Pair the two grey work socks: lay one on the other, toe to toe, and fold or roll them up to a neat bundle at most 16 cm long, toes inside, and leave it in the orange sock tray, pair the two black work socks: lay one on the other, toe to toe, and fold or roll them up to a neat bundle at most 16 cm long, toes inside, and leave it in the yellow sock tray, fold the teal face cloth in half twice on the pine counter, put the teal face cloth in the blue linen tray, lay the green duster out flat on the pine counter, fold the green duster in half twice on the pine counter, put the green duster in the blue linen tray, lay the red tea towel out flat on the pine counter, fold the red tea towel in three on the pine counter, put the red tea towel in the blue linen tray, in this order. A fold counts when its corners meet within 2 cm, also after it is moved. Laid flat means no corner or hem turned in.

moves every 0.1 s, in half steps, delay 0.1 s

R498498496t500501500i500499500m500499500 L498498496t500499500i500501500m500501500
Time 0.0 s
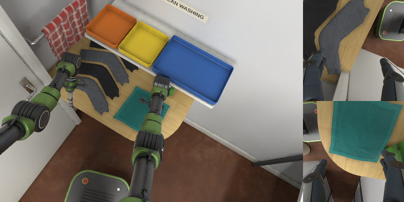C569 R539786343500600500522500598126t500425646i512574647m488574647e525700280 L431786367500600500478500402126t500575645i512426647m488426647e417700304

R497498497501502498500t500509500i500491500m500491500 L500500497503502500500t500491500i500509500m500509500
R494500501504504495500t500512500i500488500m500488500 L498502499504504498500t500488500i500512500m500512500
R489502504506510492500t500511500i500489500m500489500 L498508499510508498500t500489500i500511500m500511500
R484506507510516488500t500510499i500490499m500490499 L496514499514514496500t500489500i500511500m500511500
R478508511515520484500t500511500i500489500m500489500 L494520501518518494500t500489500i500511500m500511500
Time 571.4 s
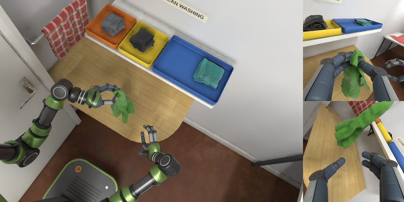C569 R528765311466528590532414539040t500471646i512528647m488528647e485757218 L492730346584534543545500411000t500504643i512493645m488493645e392756279

hold
hold
hold
hold
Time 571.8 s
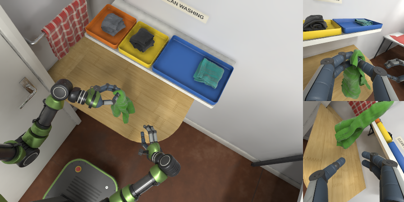C569 R528765311466528590532414539040t500471646i512528647m488528647e485757218 L492730346584534543545500411000t500504643i512493645m488493645e392756279

hold
hold
hold
hold
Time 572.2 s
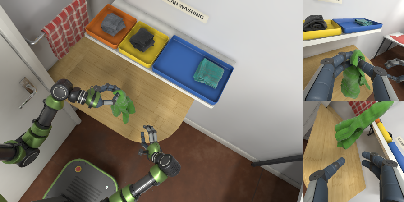C569 R528765311466528590532414539040t500471646i512528647m488528647e485757218 L492730346584534543545500411000t500504643i512493645m488493645e392756279

hold
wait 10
R498496499t500502499i500498499m500499499 L501498498
R497494500500502503500t500505499i500495499m500496499 L504498498
R497490500501502506500t500502500i500498500m500498500 L508496499
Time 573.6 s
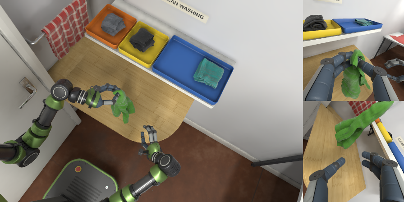C569 R528765311466528590532414539038t500472645i512527647m488527646e485757218 L492730346584534543545500411000t500504643i512493645m488493645e392756280

R496488502501502508500t500505499i500496499m500496499 L513494500
R497484503501504511500t500498500i500501500m500501500 L518494500
R497482503503504513500 L521494499
R497480503503504515500t500497501m500502501 L524492499
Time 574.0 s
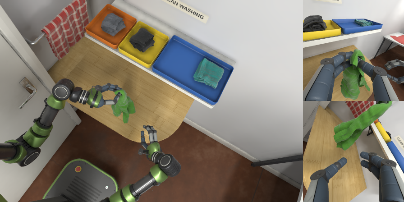C569 R527764311466527590536415538031t500476645i512524646m488524646e485757218 L494730346584534543545500411000t500504643i512493645m488493645e393756280

R496480502503504515500 L524492499
R495480503503504515500 L524492499
R495480503501504514500 L524492499
R495480503501504514500 L523492500
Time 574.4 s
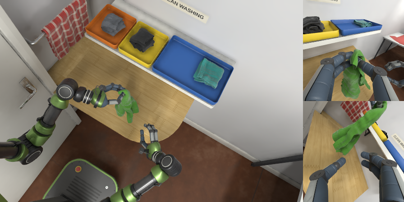C569 R527760312467522592544418536036t500473646i512526646m488526647e486756219 L499729346584534543545500411000t500504643i512493645m488493645e396755283

R495480503501506514500 L523492500
R495480503503506515500 L523494500
R495480503503506515500 L524492499
R496480502503504515500 L524492499
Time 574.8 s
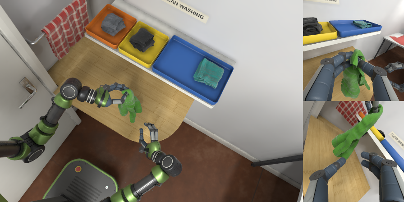C569 R527758313467520593551421534036t500473646i512526646m488526647e486756219 L502728346584534543545500411000t500504643i512493645m488493645e398755284

R496480502501504514500 L524492499
R497478503501504514500 L524494499
R496478505501504514500 L524494499
R495480503503504513500 L521494499
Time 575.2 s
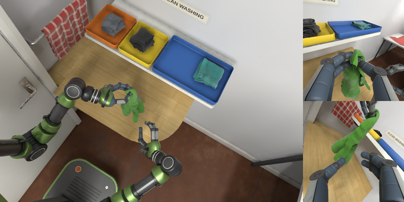C569 R526754313468516594559426532036t500473646i512526646m488526647e486756219 L507727347584534543545500411000t500504643i512493645m488493645e401754286

R496482502503504513500 L518494500
R496486502502504510500 L513494500
R497488500501502508500 L510494500
L506496499
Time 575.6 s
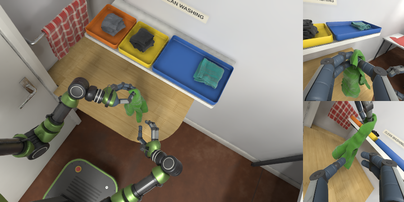C569 R526752314470513594564429530036t500473646i512526646m488526647e486756219 L510726347584534543545500411000t500504643i512493645m488493645e403753288

hold
hold
hold
hold
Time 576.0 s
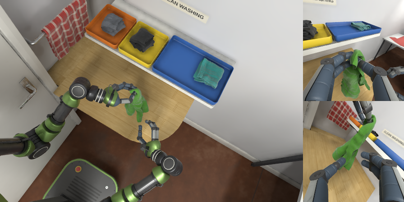C569 R526751314470512594565430530036t500473646i512526646m488526647e486756219 L511726347584534543545500411000t500504643i512493645m488493645e403753288

hold
hold
hold
hold
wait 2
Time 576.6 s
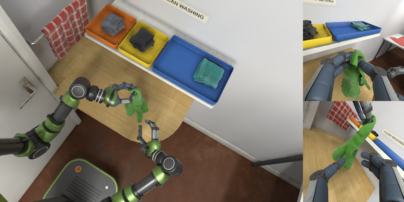C569 R526751314469512594565430530036t500473646i512526646m488526647e486756219 L511726347584534543545500411000t500504643i512493645m488493645e403753288

hold
hold
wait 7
R495504496502504501500t500502499i500499500m500499499
R492510494502508504500t500506498i500497499m500496499
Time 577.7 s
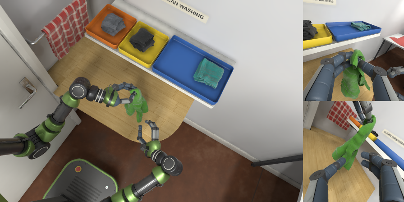C569 R526751314470512595565430530036t500473645i512526646m488526646e486756219 L511726347584534543545500411000t500504643i512493645m488493645e403753288

R487520487504514508500t500502500i500499500m500499500
R484528485505520509500t500504500i500497500m500497500
R481536485507526513500t500498501i500501501m500501501
R479540485507530516500
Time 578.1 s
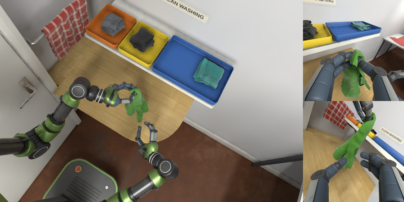C569 R524755312478509597571433522030t500477645i512524646m488524646e479757214 L511726347584534543545500411000t500504643i512493645m488493645e403753288

R479542488509530518500
R478544492508532519500
R478542498508532519500t500499500
R479542501508532519500
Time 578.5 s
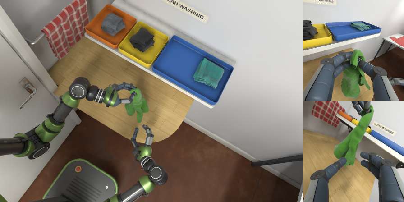C569 R522761311492504600579439509033t500475645i512525647m488525647e471756209 L511726347584534543545500411000t500504643i512493645m488493645e403753288

R479540504509532518500
R479538506509534518500
R479536514509534518500
R481534520508532519500
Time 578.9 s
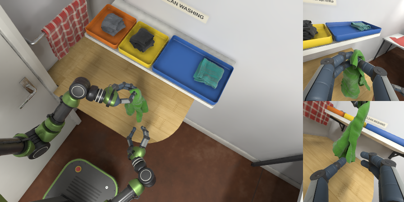C569 R519767312509499600585448491034t500474645i512525647m488525647e463754201 L511726347584534543545500411000t500504643i512493645m488493645e403753288

R483532525506530518500
R484530526506526515500
R487522523506522512500
R489516517505516509500
